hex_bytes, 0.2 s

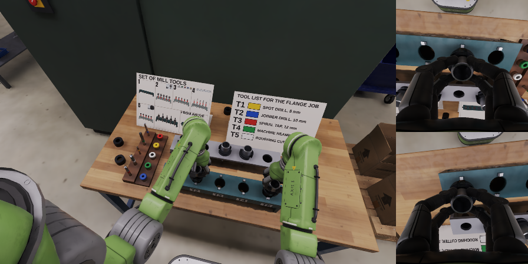R 290 703 293, 0 100 -1, -96 0 27, 14, tips 19 -15 145, 18 15 145, -18 16 146, -18 -16 145. L -6 702 355, 0 100 0, -99 0 16, 14, tips 19 15 145, 18 -14 145, -18 -16 145, -18 17 146. Base. Camera 875, 0 79 62, 100 0 0

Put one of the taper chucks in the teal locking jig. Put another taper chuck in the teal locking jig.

8047FF805800800800FFF8008008008008008008008008008008008008037FD7FE800800800FF8800800800800800800800800800800800800800800800
